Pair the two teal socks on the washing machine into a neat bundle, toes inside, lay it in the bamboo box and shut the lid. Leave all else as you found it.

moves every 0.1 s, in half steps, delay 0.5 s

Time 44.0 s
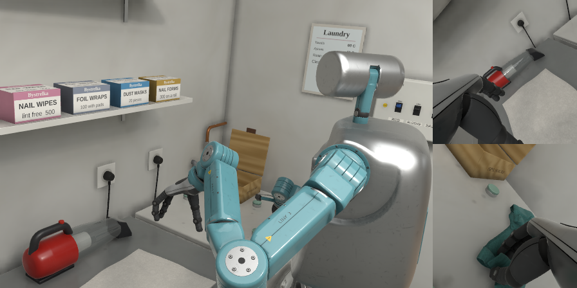C517 R580683604500600500530500595020t515528625i521563625m504563625e641647557 L491622476501600500590499457096t515512623i521394624m504394625e526606401

Rt499506500i500495500m500496501
Rt500507500i500494500m500496501
R505492504t500507499i500494499m500495500
R513466517t500503498i500499499e506498519
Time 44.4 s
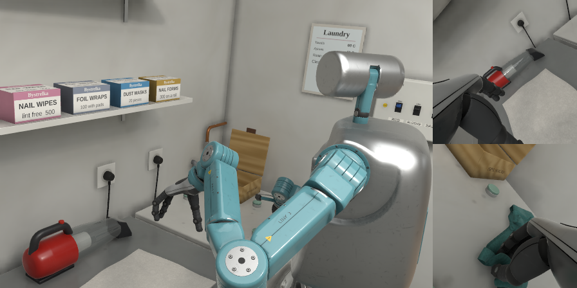C517 R580683604500600500530500595011t516533624i521559625m504559625e641647557 L491622476501600500590499457096t515512623i521394624m504394625e526606401

R519446530498498499500t502520493i499488495m501493497e508496532
R523438538498494499500t504534485i498479490m501490494
R528440546496490501500t506543478i498472486m501486492
R535442557491482501500
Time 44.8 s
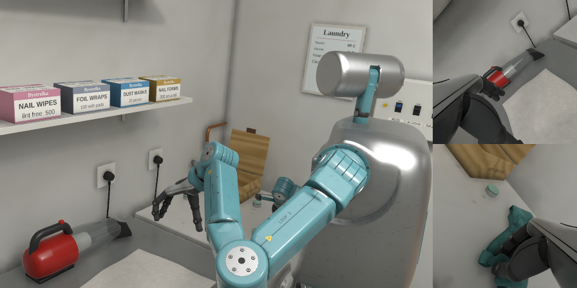C517 R580683604500600500530500595006t515534626i521556626m504556626e641647557 L491622476501600500590499457096t515512623i521394624m504394625e526606401

R540448567489476502500t505542477
R540454572489474502500
R535466574487472502500i497472485
R526486577485468499500
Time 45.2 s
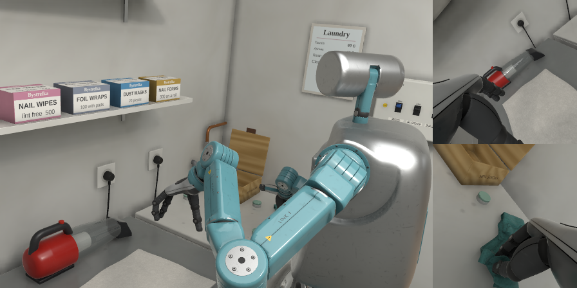C517 R584674609500600499528501596002t515537625i521554626m504553626e643647562 L491622476501600500590499457096t515512623i521394624m504394625e526606401

R512506579484468498500t505542477i497471485e515476560
R503524580483468500500
R499534574483474500500m502488493
R497540561484482498500t505543476m502488493
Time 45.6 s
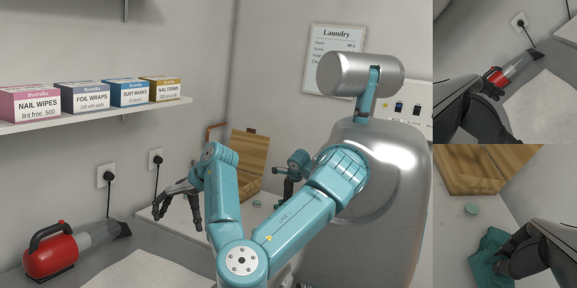C517 R592662622499600491512509599000t515538625i521554626m503552625e648644572 L491622476501600500590499457096t515512623i521394624m504394625e526606401

R497544545486490497500
R495548537486496497500
R497538527490500499500
R500520513
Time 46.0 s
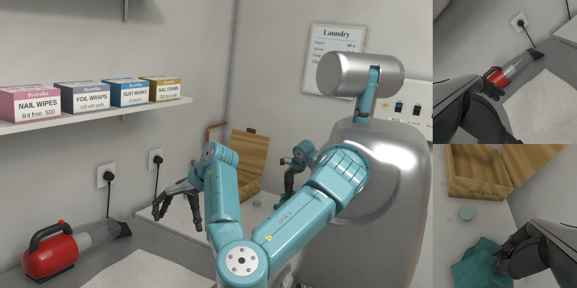C517 R595662637503598481492519598000t516537625i522553626m503551625e651639585 L491622476501600500590499457096t515512623i521394624m504394625e526606401

hold
R501500498
hold
R499502508t503541479i497475487m497489494
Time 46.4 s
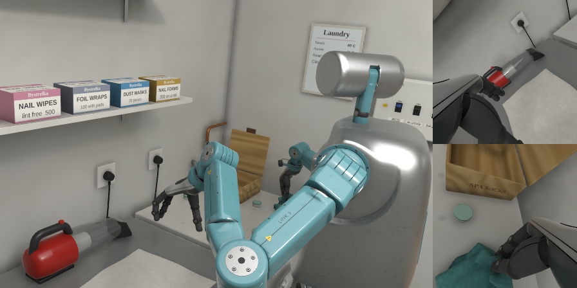C517 R595672649507594468481533592000t518537625i522553626m508551625e647636593 L491622476501600500590499457096t515512623i521394624m504394625e526606401

R497506527t500519492i499495497m497502499
R495502538t498485500i501522501m498523502
R496482535t498467500i500538500m499536501
R498462516504500499500t498462499i499535498m497534500
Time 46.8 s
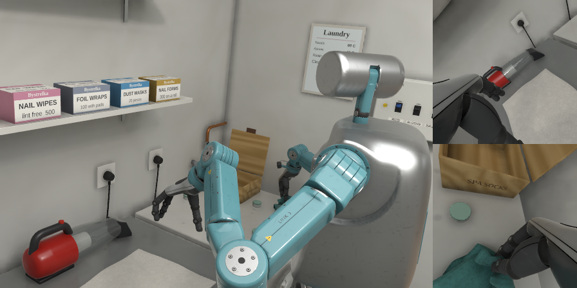C517 R595674651507594466481535592000t518537625i522553626m508551625e646636594 L491622476501600500590499457096t515512623i521394624m504394625e526606401

R503452486514504503500t499475498i499520497m498520498
R505458463524506504500t500492498i499505498m498507499
R505476455530508504500m500501500
R505490455532510505500
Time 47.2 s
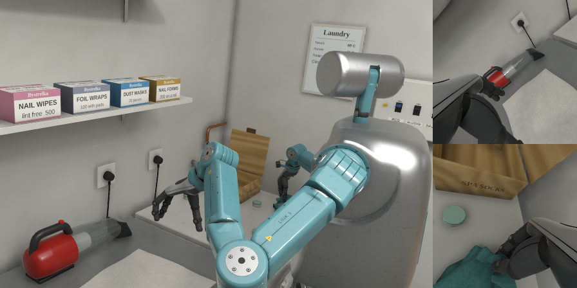C517 R594675655507594466481535592004t517538625i522557626m506557625e644634597 L491622476501600500590499457096t515512623i521394624m504394625e526606401

R504498453532510505500
R504498459527508503500i500499501
R502498477514504503500
R500500494504502501500
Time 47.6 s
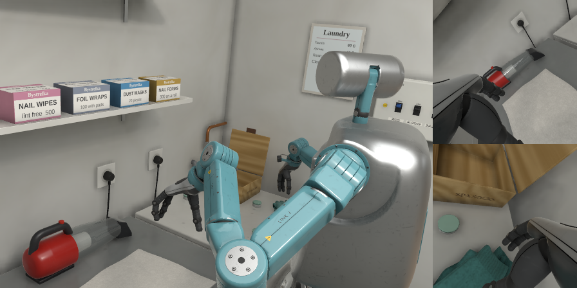C517 R594666654505597475483525595072t515503624i521590625m504590625e646635595 L491622476501600500590499457096t515512623i521394624m504394625e526606401

hold
hold
R503526503t500496501i500504500m500504500
R506554506t500491501i500510500m500510500
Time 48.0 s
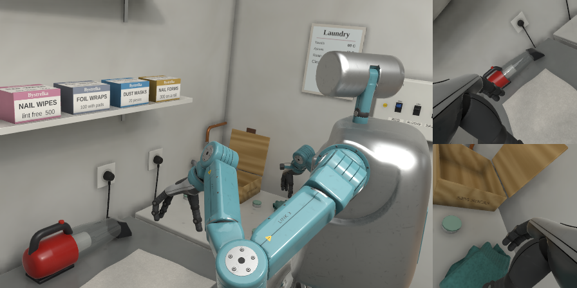C517 R595665646501600498489502599071t515504624i521590625m504589625e653639581 L491622476501600500590499457096t515512623i521394624m504394625e526606401

R507568509t500486499i500512500m500515500
R507564509t500488498i500510499m500513500
R505556504i500507498
R504544501
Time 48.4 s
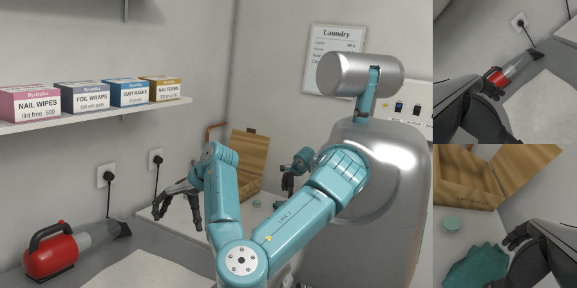C517 R595665645500600500490500600070t515504624i521589626m504589625e654640580 L491622476501600500590499457096t515512623i521394624m504394625e526606401

R502526501
Re506498502
hold
hold
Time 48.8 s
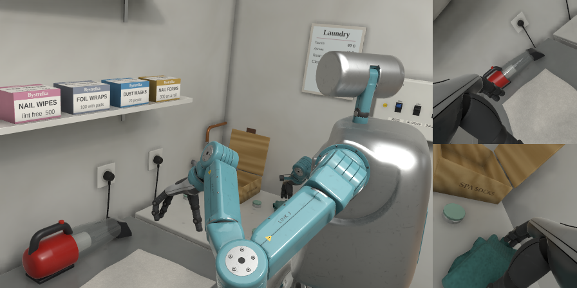C517 R597677647500600499490501600096t515491624i521602625m504603626e654641576 L491622476501600500590499457096t515512623i521394624m504394625e526606401

Rt500509503i500501500m500498500
Rt500515503i500495500m500493500
Rt500518502i500491500m500489500
Rt500513502i500490500m500489500
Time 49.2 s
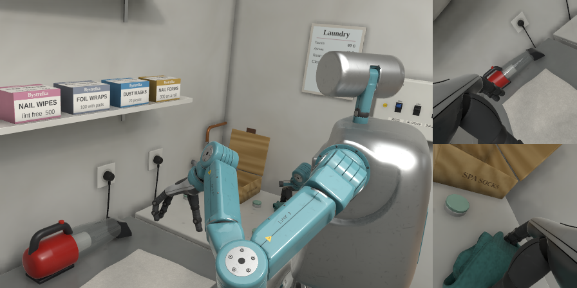C517 R597682647500600499490501600096t515486622i521601626m504606626e654641575 L491622476501600500590499457096t515512623i521394624m504394625e526606401

Rt500501501i500491500m500489500
Ri500490500m500489500
Ri500490500m500488500
Ri500491499m500488499
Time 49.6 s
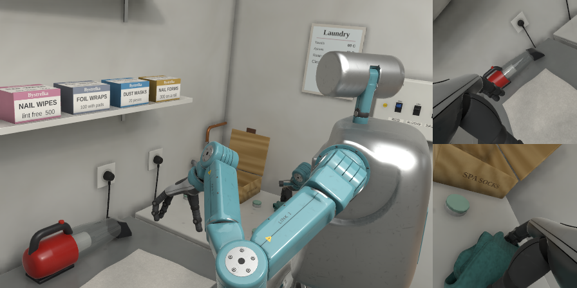C517 R597682647500600498490502600096t515490623i521598626m504602626e655641576 L491622476501600500590499457096t515512623i521394624m504394625e526606401

Ri500490500m500488500
Rt501502501i500488500m500488500
Rt501506502i500499500m500501500
Rt501516502i500496499m500499499
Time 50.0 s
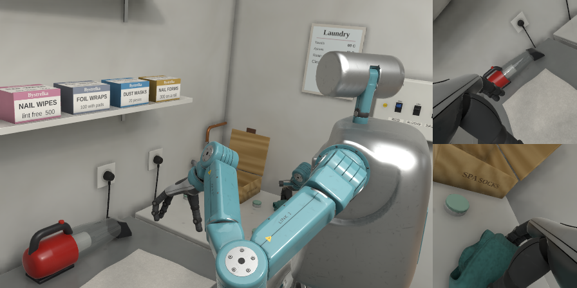C517 R597682647500600498490502600081t514491624i521586626m504588626e655641576 L491622476501600500590499457096t515512623i521394624m504394625e526606401

Rt501524503i500493498m500498499
Rt501525502i500490498m500494499
Rt501520501
Rt502515499i500495499m500496499
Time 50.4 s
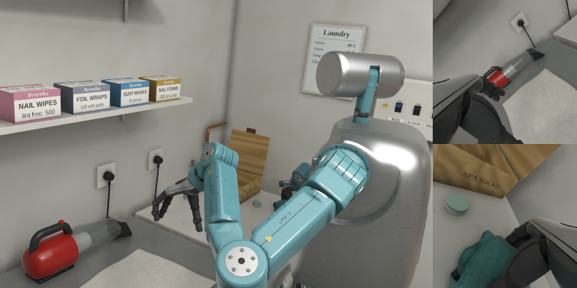C517 R597683647500600499490501600069t515490624i521573626m504573626e655641576 L491622476501600500590499457096t515512623i521394624m504394625e526606401

Rt502513499i500495499m500496499
Rt502511498i500494499m500495499
R502504501t501515497i500489498m500490499
R502476501t501515497i500488498m500489499
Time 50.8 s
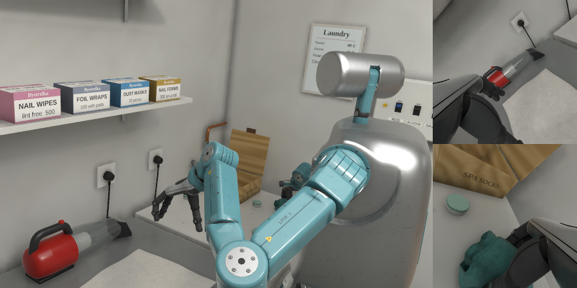C517 R597682647500600498490502600052t514503626i521568624m504573625e655641576 L491622476501600500590499457096t515512623i521394624m504394625e526606401

R499442502t501514497i500489498m500490499
R491418507502494501500i500491499m500492500
R481414512504490501500t501506499i500493499
R464414523504480501500t500500501i500497501m500497501
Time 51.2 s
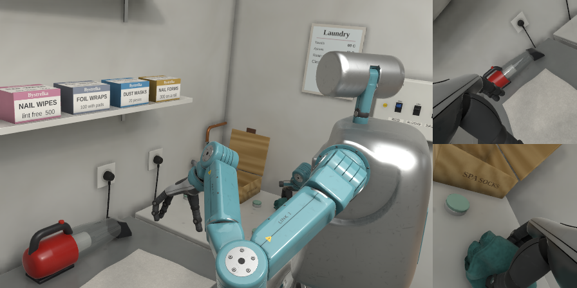C517 R597682647500600499490501600034t515516625i521562623m504567623e655641576 L491622476501600500590499457096t515512623i521394624m504394625e526606401

R447414534506470502500t500497501i500499501m500498501
R438418542506466502500t500499500i500498501m500498501
R436424543508464503500t500503500i500497500m500497500
R433426544508464503500i499496500m500497500
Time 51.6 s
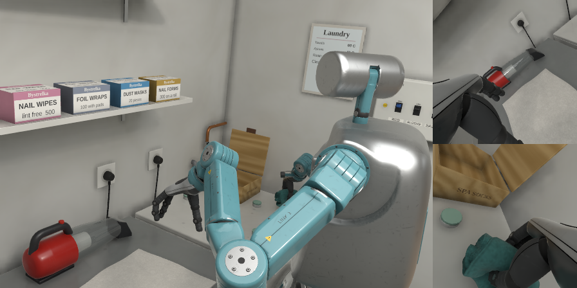C517 R596670648500600500487500599019t515522623i521555624m504557624e655640579 L491622476501600500590499457096t515512623i521394624m504394625e526606401

R433430544508464503500
R427440548509464505500t499505499i500496499m500497499
R422450553508466507500i500496499m500496499
R416460557509466510500
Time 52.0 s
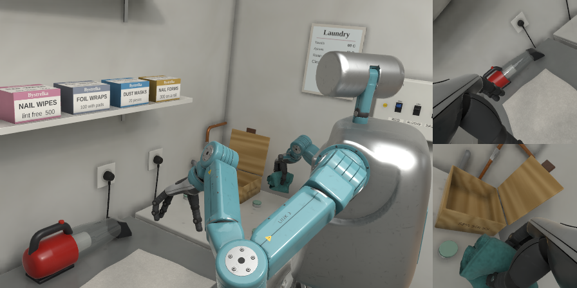C517 R584652656498600504467495594024t516517625i522555626m504555626e651635592 L491622476501600500590499457096t515512623i521394624m504394625e526606401

R413470560509466510500
R413476558509466510500t499505500
R417476555509468510500
R436482543507476509500i500497499
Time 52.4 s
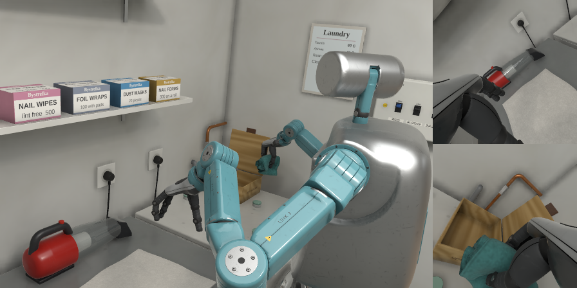C517 R569638666494599509443489581021t516517625i521553626m504554626e643627607 L491622476501600500590499457096t515512623i521394624m504394625e526606401

R458488528506484506500t499506499i500496499
R478496513m500497499
R492500504501498503500
hold
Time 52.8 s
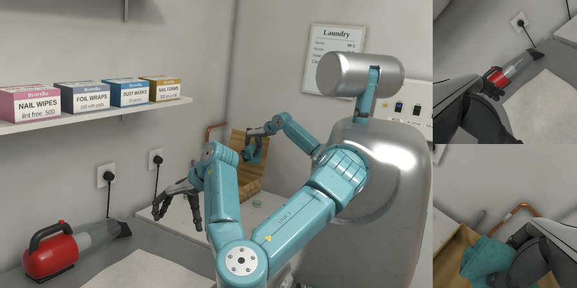C517 R551631679486598513426481564020t516517625i521553626m504552626e630618616 L491622476501600500590499457096t515512623i521394624m504394625e526606401

hold
hold
Rt499506500
R498510499e503506503 L500508500e500508500
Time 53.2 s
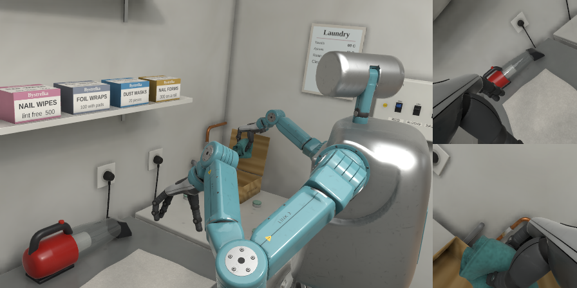C517 R542629684481597514420476556019t516518625i522552626m504552626e621612619 L491622476501600500590499457096t515512623i521394624m504394625e526606401

R498526499e505520504 L500524500e498524499
R500542500t499507499i499496499e506536506 L498542499e498538499
R499550502500498500500m501497499e506544506 L497550501e496544499
R499548502e506544506 L500548500e496544499
R500540500e506540506 L500540500e494540500
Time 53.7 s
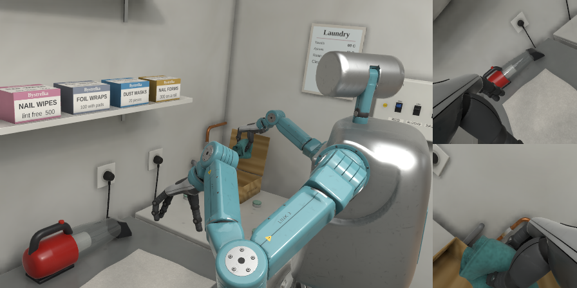C517 R542629684480597514421476556019t516518625i522552626m504551626e621613619 L491622476501600500590499457096t515512623i521394624m504394625e526606401

R501524498i500496499e506530506 L502526501e492530499
Re505512504
L501500498
R502498501
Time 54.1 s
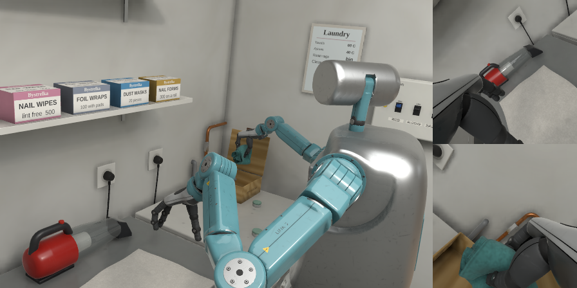C517 R542637684480597514420476555019t516518625i521552626m504551626e623619620 L491630476501600500590499457096t515512623i521394624m504394625e526613401

hold
hold
hold
R492528504499500497500 L500500500
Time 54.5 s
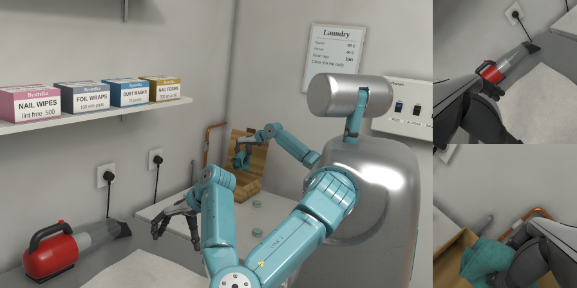C517 R542643684480597514420476555018t516518625i521551626m504551626e624626621 L491636476501600500590499457096t515512623i521394624m504394625e524619400

R487554508497500497500
R483566511498500495500
R483564511498500495500
R483562511497500497500
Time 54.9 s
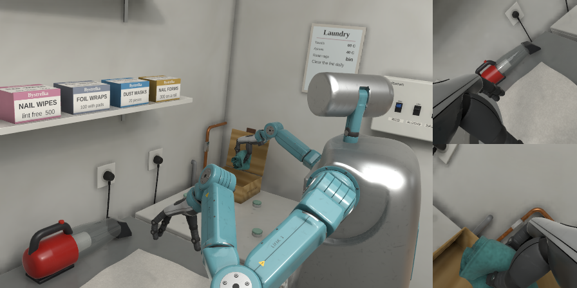C517 R542643684480597514420476555018t516518625i521551626m504551626e624625621 L491636476501600500590499457096t515512623i521394624m504394625e525619400

R484564509497500497500
R489564507
R495564502
R500564500
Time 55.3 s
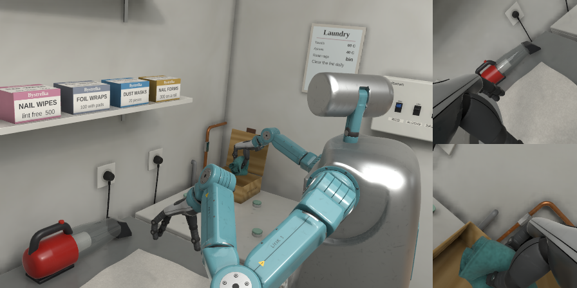C517 R540652685482598512420479556018t516518625i521551626m504551626e620627620 L491636476501600500590499457096t515512623i521394624m504394625e525619400

R500562500
R500546500
R500528500
R500514500
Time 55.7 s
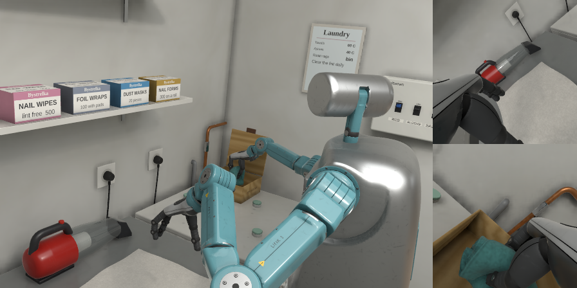C517 R537666687485598510419482556018t516518625i521551626m504551626e614628619 L491636476501600500590499457096t515512623i521394624m504394625e525619400

hold
R501508498499500497500
hold
hold
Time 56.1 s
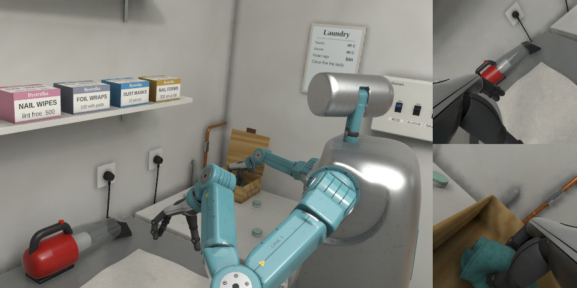C517 R537677687485598510419482556018t516518625i521551626m504551626e611630617 L491636476501600500590499457096t515512623i521394624m504394625e525619400

R501506498500500500500i500497499
Rt499500500i501508502m499509502
Rt499488501i501529503m499527503
Rt499480500i499538501m500542500
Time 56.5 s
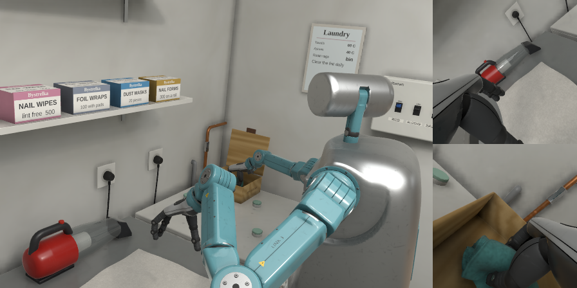C517 R537679687485598511419482556018t516518625i521551626m504551626e611630616 L491636476501600500590499457096t515512623i521394624m504394625e525619400

Rt500479499i498537496m501535497
Rt500481498i499522496m501520497
Rt500487497i500509497m500508498
Rt500490498
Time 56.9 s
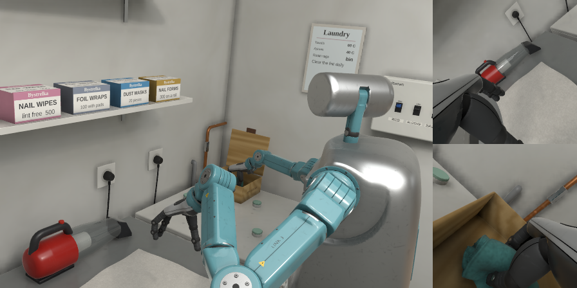C517 R537679687485598511419482556023t516518625i522556627m504556627e611630616 L491636476501600500590499457096t515512623i521394624m504394625e525619400

R500496500
R500458500t500497499
R499416502t500501500
R502396501t500505501
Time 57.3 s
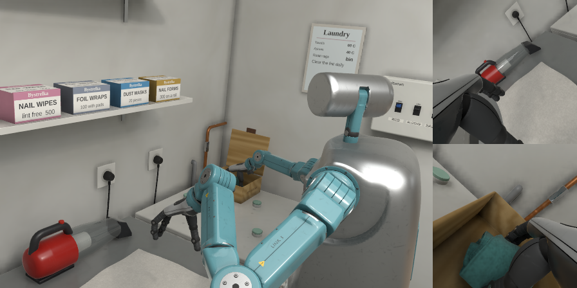C517 R537680687485598511419482556079t515499625i521594626m504593626e611630616 L491636476501600500590499457096t515512623i521394624m504394625e525619400

R500400500t500506502
R500438500t500505501
R500478500
hold
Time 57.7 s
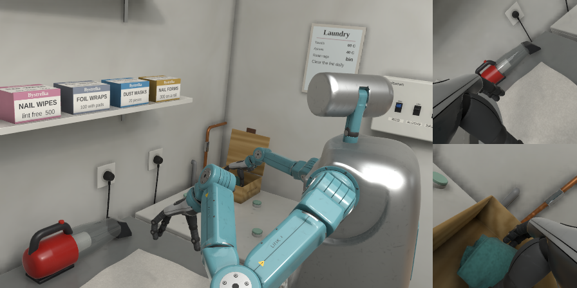C517 R537674687485598510419482556091t515490623i521596625m504596625e612630617 L491636476501600500590499457096t515512623i521394624m504394625e525619400

hold
hold
hold
R508472503493520513500t500505500i500494500m500496500
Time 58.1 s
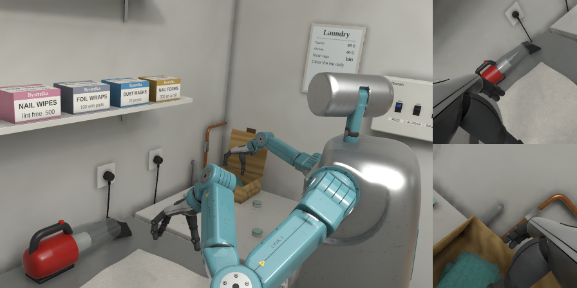C517 R537658687485598511419482556086t515496624i521596625m504596625e615626620 L491636476501600500590499457096t515512623i521394624m504394625e525619400

R516444502489540524500t500510500i500489500m500491500
R521432501487548529500t500513500i500486500m500488500
R519436500487548529500t500512500i500487500m500488500
R518438502487548529500t500512500i500487500m500488500
R518438502487550529500t500511500i500488500m500488500
R519438500487550529500t500510500i500495500m500488500
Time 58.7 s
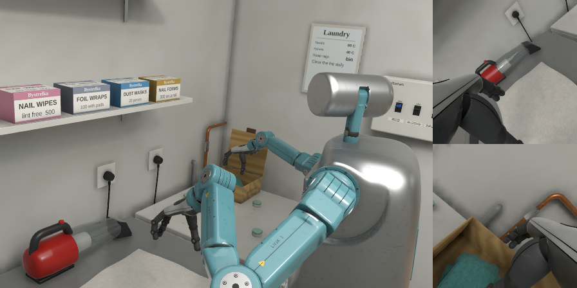C517 R537655687483598509423481561083t515498624i521595625m504596625e616626620 L491636476501600500590499457096t515512623i521394624m504394625e525619400

R517440500487548529500t500508500i500496500m500495500
R517440500487548529500t500502500i500497500m500496500
R517440500487548529500t500503500
R517438500488548528500m500497500
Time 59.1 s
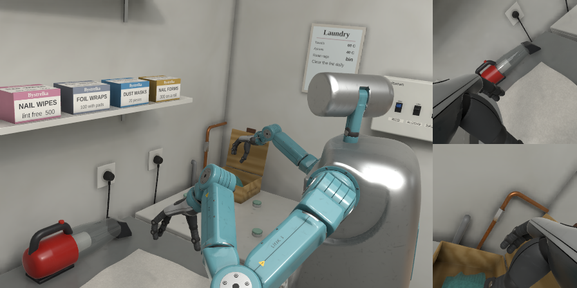C517 R541641688465593510455474585052t515512624i521578625m504581625e620630618 L491636476501600500590499457096t515512623i521394624m504394625e525619400

R516436502490548528500t501512498i500494499m500495499
R522436510490548533500t500502500i500499500m500499500
R528438523492544535500t499499500i500501500m500501500
R540444544496540535500t499495501i500503501
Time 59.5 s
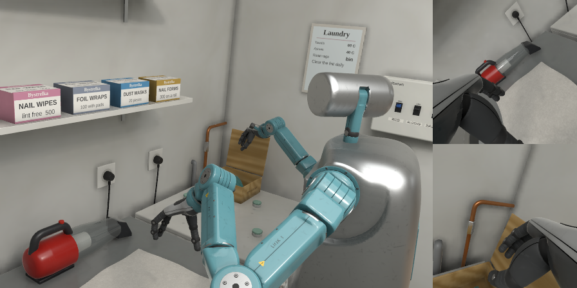C517 R545627688450585517494477597034t515522624i521571625m504571626e616633615 L491636476501600500590499457096t515512623i521394624m504394625e525619400

R549456564501538534500
R555478579498534529500
R552500580493530519500
R532508552495518509500
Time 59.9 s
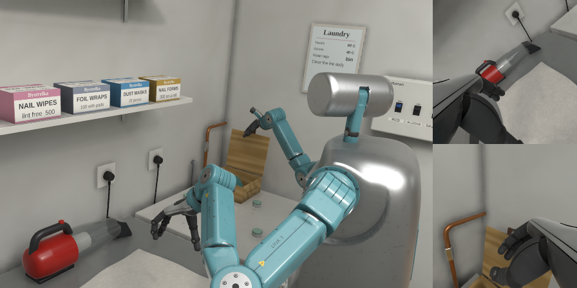C517 R549614689440574530533488594023t516529624i521566625m504567625e607632614 L491636476501600500590499457096t515512623i521394624m504394625e525619400

R512504519
hold
R500500500500500500500 L500500500
R497506501
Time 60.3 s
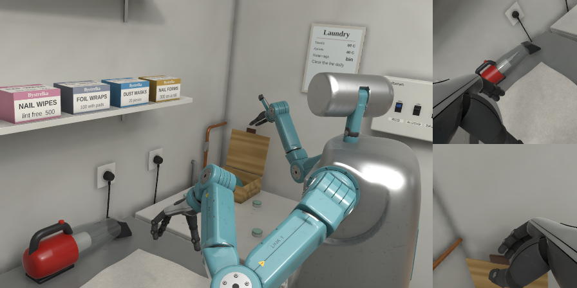C517 R558604703434559546559502581030t515524624i521569626m504569625e603627616 L491636476501600500590499457096t515512623i521394624m504394625e525619400

R485522505
R476540508
R471548511e498510493
R469546508501500498500
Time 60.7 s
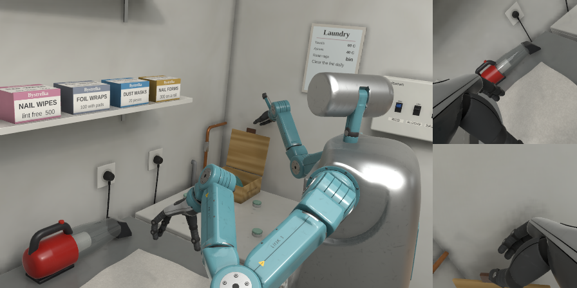C517 R563605710435558550565507576030t515524625i521569626m504569625e603624618 L491636476501600500590499457096t515512623i521394624m504394625e525619400

R468528489508496494500
R464512464517490489500
R463502449522486487500
R459504443523486483500
